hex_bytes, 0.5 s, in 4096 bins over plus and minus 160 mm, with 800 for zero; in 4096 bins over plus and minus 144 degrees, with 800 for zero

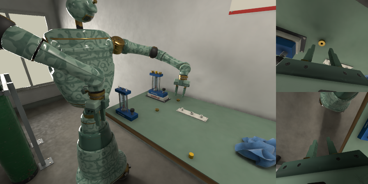R -178 353 503, -1 100 0, 32 0 95, 31. L 318 413 922, -16 96 -22, 82 1 -57, 45. Base. Camera 467, 0 39 92, 100 1 0

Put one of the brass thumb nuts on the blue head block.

800800800800800800B7E81E7FF84C800800800965800800800
